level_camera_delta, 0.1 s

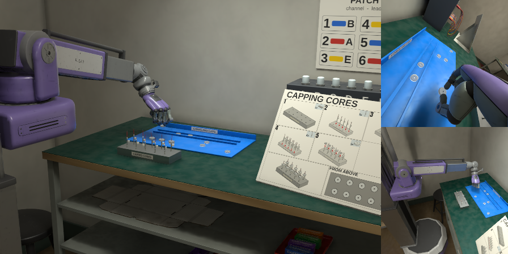R -112 488 1822, 1 100 1, 75 0 -66, 0, tips 17 33 104, 19 61 104, 7 33 70, -7 29 64, -17 31 57. Base. Camera 1341, 0 26 97, 100 0 0

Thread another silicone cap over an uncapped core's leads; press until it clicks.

R498485436499520500500t500504498i501495498m500500501r500500499l501500501 B500500500
